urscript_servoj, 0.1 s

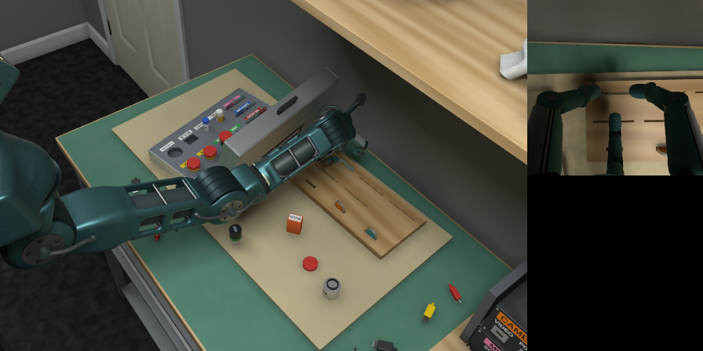R joints 0 61 44 44 -65 101, 787 78 947, 45 6 -89, -36 -90 -24, 46, tips 0 -31 152, 27 16 153, -27 15 152. Torso joints 604. Base. Camera 92 -593 1900, 38 55 -75, 83 -55 1
servoj([0.0007, 1.0615, 0.7666, 0.7642, -1.1326, 1.7692])
rq_move(176)
set_thumb([0.000, -0.031, 0.152])
set_index([0.027, 0.016, 0.153])
set_middle([-0.027, 0.015, 0.152])
set_torso([0.604])
set_base([0.000, 0.000, 0.0000])

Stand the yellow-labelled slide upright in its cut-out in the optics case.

servoj([-0.0072, 1.0602, 0.7027, 0.7815, -1.0866, 1.6944])
rq_move(177)
set_thumb([0.000, -0.032, 0.152])
set_middle([-0.027, 0.016, 0.152])
set_base([0.000, 0.000, 0.0002])
